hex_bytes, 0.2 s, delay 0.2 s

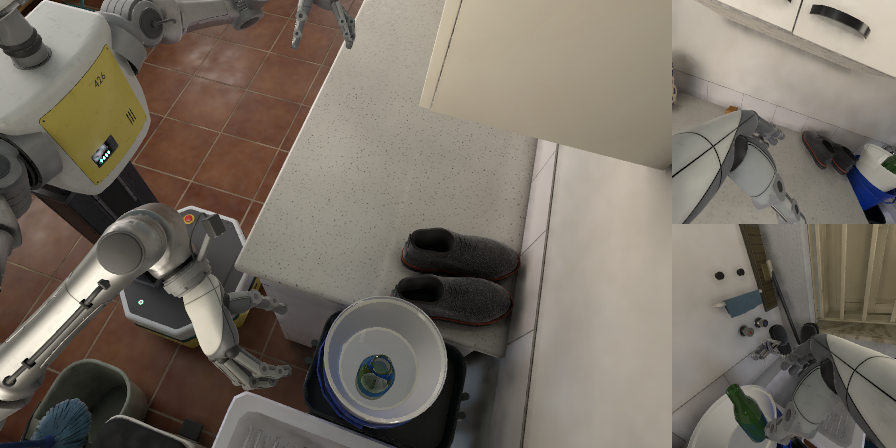R -78 626 140, 73 69 0, 2 -1 -100, 76, tips 11 5 134, 25 97 135, 6 98 135, -11 98 131. L -27 652 811, 3 58 -81, -100 1 -4, 104, tips 9 10 133, 25 -112 135, 7 -113 135, -11 -113 131. Camera 1856, 1 88 47, 100 -1 0

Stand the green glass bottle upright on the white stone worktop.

8D686E9B681975A80945F8008008008008008008008008008008008007787D07538608057BB000800800800800800800800800800800800800
